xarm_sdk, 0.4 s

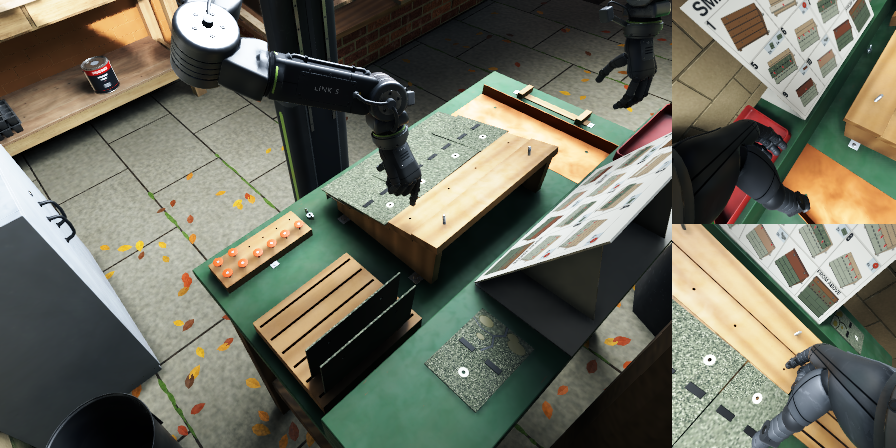R 456 -204 985, -36 0 -93, 93 0 -36, 58, tips 13 -9 104, 14 88 104, 5 36 65, -9 34 55, -18 33 50. L 616 280 1036, -34 0 -94, -88 34 32, 60, tips 12 -3 105, 18 -75 105, 3 -76 105, -10 -76 102, -23 -76 91. Base. Camera 892 -677 1625, -53 38 -76, 65 75 -8
right.set_servo_cartesian([455.8, -204.4, 985.1, -159.1, 0.1, 89.9])
right.set_gripper_position(615)
right.move_thumb(12.9, -8.8, 103.7)
right.move_index(14.3, 88.1, 104.3)
right.move_middle(5.2, 36.1, 65.1)
right.move_ring(-8.6, 34.0, 55.3)
right.move_little(-18.0, 32.8, 50.0)
left.set_servo_cartesian([616.1, 279.7, 1036.5, 161.1, -6.5, -109.0])
left.set_gripper_position(634)
left.move_thumb(12.4, -2.8, 104.8)
left.move_index(17.7, -75.3, 105.3)
left.move_middle(3.5, -75.7, 105.1)
left.move_ring(-10.4, -76.4, 102.1)
left.move_little(-22.8, -76.5, 91.2)
base.move(0.0, 0.0, 0.0)

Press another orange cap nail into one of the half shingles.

right.set_servo_cartesian([451.9, -210.7, 983.4, -159.5, 0.0, 89.4])
right.set_gripper_position(519)
right.move_thumb(12.9, 0.7, 101.2)
right.move_index(12.3, 81.3, 103.4)
right.move_middle(5.1, 36.9, 62.0)
right.move_ring(-8.6, 34.0, 55.4)
right.move_little(-17.6, 32.5, 49.5)
left.set_servo_cartesian([616.1, 279.7, 1036.4, 161.1, -6.5, -109.0])
left.set_gripper_position(633)
left.move_thumb(12.6, -3.5, 104.7)
left.move_index(17.7, -75.5, 105.3)
left.move_middle(3.5, -75.8, 105.2)
left.move_ring(-10.4, -76.2, 102.1)
left.move_little(-23.1, -77.9, 91.3)
base.move(0.0, -0.1, 0.0)
